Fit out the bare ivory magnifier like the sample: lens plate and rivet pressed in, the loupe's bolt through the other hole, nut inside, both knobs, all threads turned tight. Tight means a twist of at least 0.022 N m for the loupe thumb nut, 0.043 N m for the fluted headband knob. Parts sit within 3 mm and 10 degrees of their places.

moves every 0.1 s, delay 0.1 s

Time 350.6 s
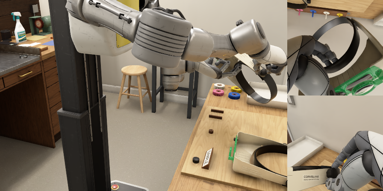C524 R601579480507580560599489503010t516532634i516569636m507547580r489543571e505531392 L582578517583454533444441558066t512491634i526410635m507407635r489453560e537610591

R501500502503524526500t500503499i500494498 Lt506453489
R501499502504537541500t500509497i501489497m500500498r500500498 Lt506453489
R500500501503541546500t501514496i502485496m500500496r500500497 Lt506453489
R501500501502542546500t501514496r500500497 Lt506453489
R501499500502542547500t501515496i502486496m500500497r500500497e540466535 Lt506453489
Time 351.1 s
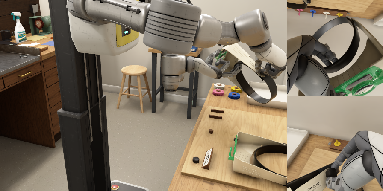C524 R601579480498577564589530466008t516533634i517566635m507547578r489543569e513523396 L582578517583454533444441558066t512491634i526410635m507407635r489453560e537609591

R500499500502541547500t501515496m500500497r500500497 Lt506453489e501500500
R499499500502541546500t501515496m500500497r500500497 Lt506453489
R498500500502541546500t501515495m500500497r500501497 Lt506453489
R498498500503541547500t501514496r500501497 Lt506453489
R498499500503541547500t500507498i501494498m500500499r500500499 Lt506453489
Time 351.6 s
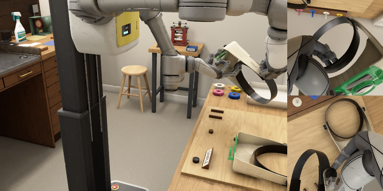C524 R602579480490566574499574433008t516533634i517566636m507548573r489544564e531513414 L583578517583454533444441558066t512491634i526410635m507407635r489453560e537609590

R498499500503541546500t500500501i500501500m500500502r500499502 Lt506453489
R498499501503532536500t500499500 Lt506453489
R498499501502518521500m500500501 Lt506453489
R498499501500497498500t500500499i500501500 Lt506453489
R498498500498476474500t500499500e494489488 Lt506453489
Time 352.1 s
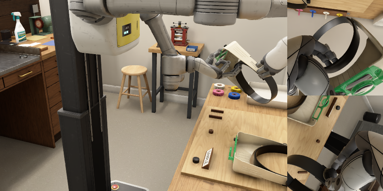C524 R602579481496557582422549462010t515531635i517568636m507548574r489543565e540518427 L583578517583454533444441558066t512491634i526410635m507407635r489453560e537609591

R498497501496463459500t499495500i499506500m500500501r500500501 Lt506453489
R498497501496459455500m500500502r500500503 Lt506453489
R498497501496458454500t500498500m500499504r500500504 Lt506453489
R499498501496458454500i500501500m500499504r500500504 Lt505453489
R498498501497459454500t500501500m499500503e469506464 Lt505453489
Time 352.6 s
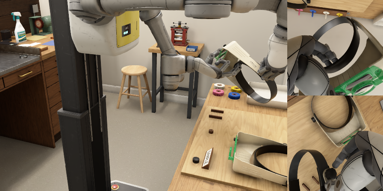C524 R602579480488567573497574432018t515527634i516574636m507547576r489543568e532512415 L582578517583454533444441558066t512491634i526410635m507407635r489453560e537610591

R497498502497459454500m499500502r500500502 Lt505453489
R497499502498459454500 Lt505453489
R497498502498459454500t500501500i500497500m500500501 Lt505453489
R496499501498459454500t501504500i500494500 Lt505453489
R496500500498459454500t501506500i500493500 Lt505453489
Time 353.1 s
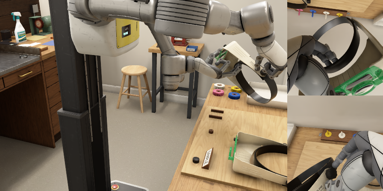C524 R602579481497578562588531464016t515528634i516573636m506547580r489543571e515521398 L583578517583454533444441558066t512491634i526410635m507407635r489453560e538610590

R497501500498468464500i501492499 Lt505453489
R498501500500482479500t501505500i500498499 Lt505453489
R499500501501493491500t500503499i501495499 Lt505453489
Rt501508497i502489497m500500498r500500498 Lt505453489
Rt501512496i502484495m500500496r500500497 Lt505453489
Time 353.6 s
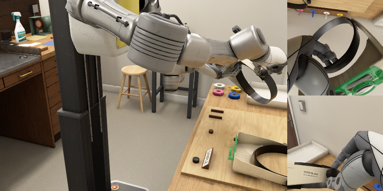C524 R601579480509579561598481509008t516533635i517568636m507547580r489543571e504533391 L583578517583454533444441558066t512491634i526410635m507407635r489453560e538610590

Rt501514496i502484495r500500497 Lt505453489
Rt501514496m500500497r500500497 Lt505453489
Rt501515496m500500497r500500497 Lt505453489
Rt501515496m500500497r500500497 Lt505453489
Rt501515496m500500497r500501497 Lt505453489
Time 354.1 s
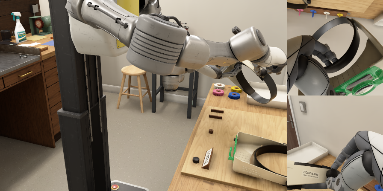C524 R601579480510579561598481509007t516533634i517566636m507547575r489543567e504533391 L582578517583454533444441558066t512491634i526410635m507407635r489453560e538610590

R500499501500507508500t501515495m500500497r500501497e506492503 Lt505453489
R501499501502523525500t501515495m500500497r500501497e518478509 Lt505453489
R501499501503536539500t501514496m500500497r500501497 Lt505453489
R500500501503541545500t501514496m500500497 Lt505453489
R501499501503541546500 Lt505453489
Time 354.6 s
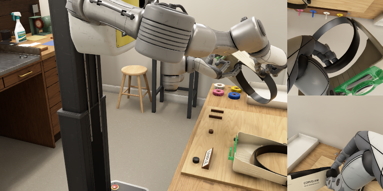C524 R602579480503578562597512481007t516533634i517566636m507548570r489545562e509526394 L582578516583454533444441558066t512491634i526410635m507407635r489453560e537610591

R501499501502541547500t501514496m500501498r500502499 Lt505453489
R500499500502541546500 Lt505453489
R499499500502540546500 Lt505453489
R499499501503541546500e535490541 Lt505453489
R499498501503541546500 Lt505453489
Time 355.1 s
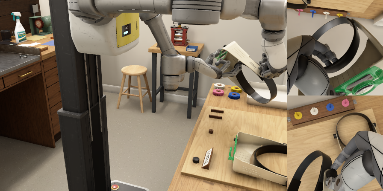C524 R602580480490570571525571434008t516533634i517566636m507549568r489547560e527513409 L583578517583454533444441558066t512491634i526410635m507407635r489453560e537610591

R498499501503541547500t501508498i501492498 Lt505453489
R498500501504540546500t500501500i500499500 Lt505453489
R498500501503533539500t500499500i500501500 Lt505453489
R498499501502520524500t500499500 Lt505453489
R498499501500501502500t500499500 Lt505453489
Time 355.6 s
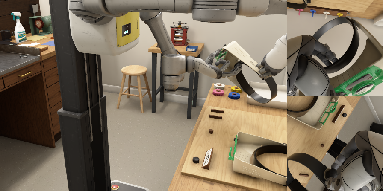C524 R602579480495558582428554457010t515532634i517567636m507549567r489547560e540516427 L583578517583454533444441558066t512491634i526410635m507407635r489453560e537609591

R498498501498480477500t500499500i500500499 Lt505453489
R498498501497465461500t499496499i499504499e485485476 Lt505453489
R498497501497459455500t499495499i499507499m500499505r500498505 Lt505453489
R499498501496458454500t499497500i499505500r500497507 Lt505453489
R499498501496458453500t500500501m500499508r500497507 Lt505453489
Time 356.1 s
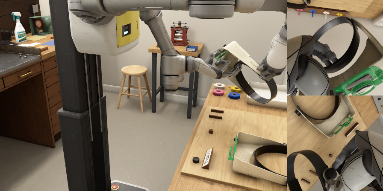C524 R601579480489563577470572437016t515528633i516572635m507548569r489546561e535512419 L582578517583454533444441558066t512491634i526410635m507407635r489453560e537610591

R499498501497458454500m500500505r500499506 Lt505453489
R498498501497458454500m500501504e467512464 Lt505453489
R497498502497459453500t500501500m500500502 Lt505453489
R496498502498459453500m500500502r500500501 Lt505453489
R496498502498458454500t501504500i501497500m500500503 Lt505453489
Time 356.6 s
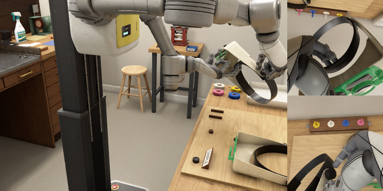C524 R602579480494577564572548450017t515528634i516574635m507547577r489544570e519516401 L583578517583454533444441558066t512491634i526410635m507407635r489453560e537610590

R496500501498458454500t501505500i501495500r500500501 Lt505453489
R496500501498465461500t501505500i500495500 Lt505453489
R497501500499479475500t501505500i500495500 Lt505453489
R499500501501498497500t501504500i500495500 Lt505453489
R501499502503520521500t500501499i500498499e513486507 Lt505453489
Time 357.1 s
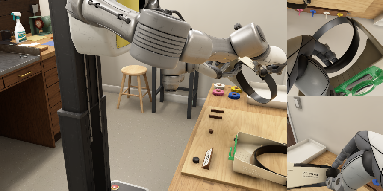C524 R601579480509580560599484507009t516533634i516570636m507547580r489544571e505531391 L582578516583454533444441558066t512491634i526410635m507407635r489453560e538610590

R501498502504535538500t500506498i501493498m500500499r500500499 Lt505453489
R501499502503541545500t501512496i502488496m500500496r500500497 Lt505453489
R501500501503542546500t501515496i502487496e539461529 Lt505453489e501500500
R501499501502542546500t501512496i502488496m500500497r500500497 Lt505453489
R500499500502541546500t500507498m500500497r500500497 Lt505453489m500524494
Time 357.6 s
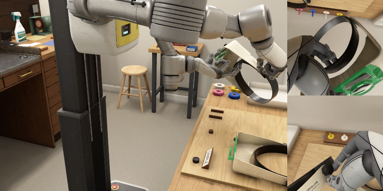C524 R602579480496576565579542456000t517541632i517562634m507547576r489544569e516519399 L582578517582454534444441558066t512491634i526410635m507407636r489453560e537609591

R499499500502541546500t500505498i501496499m500500497r500500497 Lt505453489
R499498500503541546500t499505498m500500497r500500497 Lt505453489
R499498500503541547500t499506498m500500497r500501497 Lt505453489
R499499500503541547500t499504499i500498499r500500498 Lt505453489
R499500501503541546500t498496501i499504501m500500502r500500502 Lt505453489
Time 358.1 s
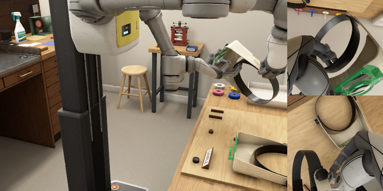C524 R601579480490564576481574435000t518544631i519557632m507548572r489544564e533512417 L583578517582454534443441557066t512491634i527410635m508407636r489453560e537610590

R499500500503534539500t497488502i498512502r500499506 Lt505453489
R499499500502521524500t497484503i498515503m499499508r500499506 Lt505453489
R498499500501509511500t497484502r500500505 Lt506453489
Rt497487502 Lt506453489
Rt498489501 Lt506453489
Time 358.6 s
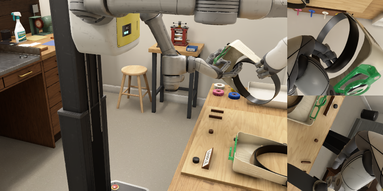C524 R602579480496556582420548463010t516533633i517572635m507547579r489543570e540517428 L583578517582454534443441557066t512491634i527410635m508407636r489453560e537610590

Lt506453489
Rt499493501m500500501 Lt506453489
Rt499495501 Lt506453489
Lt506453489
Rt500498500 Lt506453489
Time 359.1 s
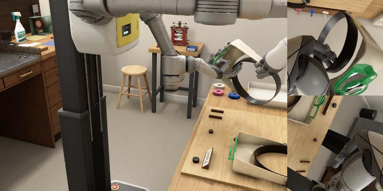C524 R602579480496556583420547463019t514525635i516573636m507547580r489544571e541517428 L583578517582454534443441558066t512491634i527410635m508407636r489453560e537610590

R499499501499492490500 Lt506453489
R499499501498476473500t500499500e493486487 Lt507453489
R499498502497463460500 Lt507453489
R498497502496459455500t500499501 Lt507453489
R498497501496459454500 Lt507453489
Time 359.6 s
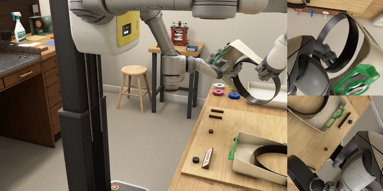C524 R602579480490561579453567443019t514525634i516573636m507547580r489544571e537512423 L583578517582454534444441558066t512491634i527410635m508407636r489453560e537609590

R498497501496459454500t501503500 Lt507453489m498524494
R498498501497460454500 Lt507453489
R498499501497460454500 Lt507453489
R497499501497459454500 Lt507453488i497526495
R496499501497459454500e464532468 Lt507453488
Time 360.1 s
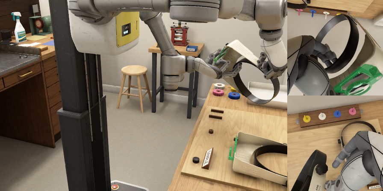C524 R602579480492575566558558442017t515527635i516573636m507547580r489544571e522513404 L583578517583454533444441558066t512491634i526410635m507407636r489453560e537609591

R496500501498459455500t501505500i500496500e463538472 Lt507453488
R496500500498459455500t501506500i500495500e465539477 Lt507453489
R497500499499467463500t501506500i500494500e475531486 Lt507453489i498525496
R497503500500481477500t501505500i501493500 Lt507452489
R500500501502501500500t501505500i501493500 Lt507452489
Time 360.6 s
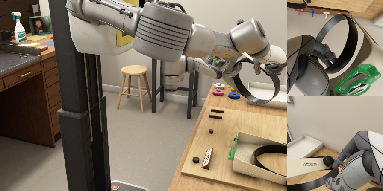C524 R601579480507580560599490502009t516533635i516570636m507547580r489544571e506529392 L582578517582454533444441558066t512492634i525410635m507408636r489453560e537609591

R501500502503523524500t501505500i501493500 Lt507452489
R502499502504536540500t501505500i501493500e530467517 Lt507452489
R501500502503541545500t501505500i501493500 Lt507452489
R501499500502542547500t501505500i501494499 Lt507452489
R500500499502542547500t501505500i500496499 Lt507452489
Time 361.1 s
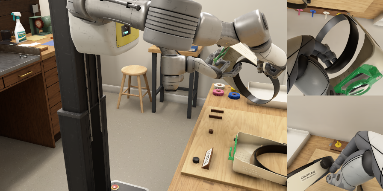C524 R602579481499577564590528467000t517541635i518559636m507547580r489544571e513521396 L582578517582454533444441558066t512491634i526410635m507408635r489453560e537610590

R500499499502542547500t500503499i500496499m500500499 Lt507452489
R499500500502542547500t501508497i501491497m500500498r500500498 Lt507452489
R499499500502542547500t500505498i501494498m500500496r500500497e536490543 Lt507452489
R498500500503541547500r500500497 Lt507452489
R498499500503541547500m500500497r500500497 Lt507452489
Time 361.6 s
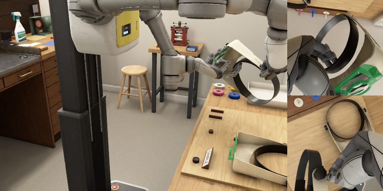C524 R602579480490567574501574433000t517543634i518555636m507547578r489544569e530511414 L583578517583454533444441558066t512491634i526410635m507408635r489453560e537610590

R497500500503541547500m500500497r500501497 Lt507452489
R497499501503533538500t501504499m500501498 Lt507452489
R497498501502519523500 Lt507452489
R497498500501508510500 Lt507452488
Ri501496499 Lt507452488
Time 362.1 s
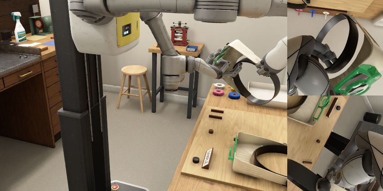C524 R602579481496556582422550462000t517543635i518556636m507547574r489545566e540516428 L583578517583454533444441558066t512491634i526410635m507408636r489453560e537610590

Lt507452489
Rt501503498 Lt507452489
Lt507452489
Lt507452488
Rm500500499 Lt507452488
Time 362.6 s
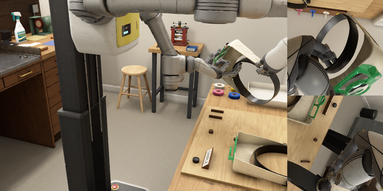C524 R602579480496556583420548464000t517543634i518555636m507548574r489545566e541517428 L583578517582454533444441558066t512491634i526410635m507408636r489453560e537610590

Lt507452489
Lt507452489
Lt507452488
Lt507452488
Rt501503499 Lt507452489
Ri501497499 Lt507452489
Lt507452489
Ri500498499 Lt507452489
Lt507452489
Lt507452489
Lt507452489
Lt507452489
Rt501504499i501500500 Lt507452489
Lt507452489
Ri500501500 Lt507452489
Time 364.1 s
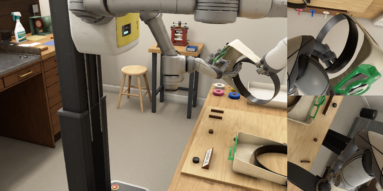C524 R602579480496556583420548464000t517541634i519553635m507548573r489545566e541517428 L583578517582454533444441558066t512491634i526410635m507408636r489453560e537610590

Rt501503499 Lt507452489
Lt507452489
Lt507452489
Lt507452489
Lt507452489
Lt507452489
Lt507452489
Ri500502500 Lt507452489
Rt500503498 Lt507452489
Lt507452489
Ri500502500 Lt507452489
Ri500502500 Lt507452489
Rt500502499i500502500 Lt507452489
Ri500502500 Lt507452489
Ri500502500 Lt507452489
R499498500i500502500 Lt507452489
R499496498 Lt508452489
R499494495i500503500m500500501 Lt508452489
R499492493t499496500i499510502m500500502r500499502 Lt508452489
R500490494499494495500t498488500i498520502m500499505r500499504 Lt508452489
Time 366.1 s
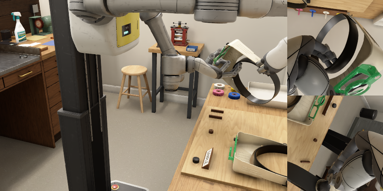C524 R602578479496556583420548464000t517540633i519553635m507548573r489545566e540516428 L583578517582454533444441558066t512491634i526410635m507408636r489453560e537610590

R502491497497478481500t497484500i497524501m500500506r500499505 Lt508452489
R505492501495462467500t498489501i498516499e496481495 Lt508452489
R507491504495454461500m500500502 Lt508452489
R507492506496452460500t500500501 Lt508452489
R507493506498452460500t500501500 Lt508452489
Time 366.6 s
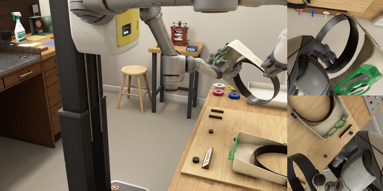C524 R604574478483564575467567434022t514524634i517577636m507547580r489543571e538509425 L583578517583454533444441558066t512491634i526410635m507408635r489453560e537609591

R507494506500452461500 Lt508452489
R507494506501451462500t500501500e481506473 Lt508452489
R506495507503451462500t500501500e477513470 Lt508452489
R503497507505451461500e475523468 Lt508452489
R501498506507452461500t500501500e473532468 Lt508452489
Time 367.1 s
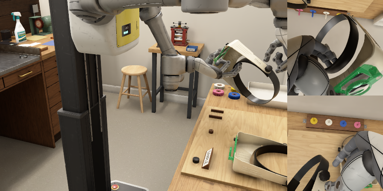C524 R608572480475580554569554451020t514526634i517577636m507547580r489543571e529510412 L583578517583454533444441558066t512491634i526410635m507408635r489453560e537610591

R499499503508454462500e472534471 Lt508452489
R497501502509458464500 Lt508452489
R497502502509462467500 Lt508452489
R498502502508466470500 Lt508452489
R498504503506476479500e493535499 Lt508452489
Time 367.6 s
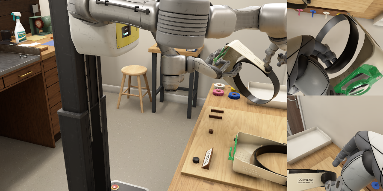C524 R608573482489586549596497527019t515527634i517577636m507547580r489543571e516525399 L583578517583454533444441558066t512491634i526410635m507408635r489453560e537610590

R498504505e498528503 Lt508452489
R498505507e500519504 Lt508452489
R498505506500500500500e503509504 Lt508452489
R498503505 Lt508452489
Lt508452489
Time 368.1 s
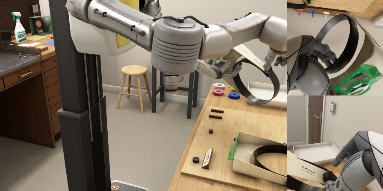C524 R608575483494585552586478546019t515527634i517577636m507547580r489543571e514536399 L582578517583454533444441558066t512491634i526410635m507408635r489453560e537610591

Rt500503500i499496500 Lt508452489
Rt501504500i500495500 Lt508452489
Ri500495500 Lt508452489
Rt500501500i500495500 Lt508452489
Rt500502500i500496499m500500499 Lt508452489
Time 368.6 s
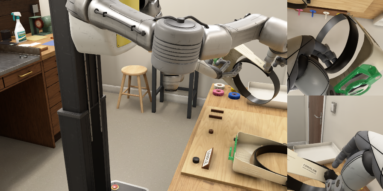C524 R608576484494585552586478546014t515530634i517573636m507547580r489543571e515536399 L583578517583454533444441558066t512491634i526410635m507408636r489453560e537610591

Rt501507498i501493497m500500497r500500498 Lt508452489
Rt502512497i502490496m500500496r500500497 Lt508452489
Rt502511497i501491497r500500497 Lt508452489
Rt502510497i501491497m500500497r500500497 Lt508452489
Ri501490497m500500497r500500497 Lt508452489
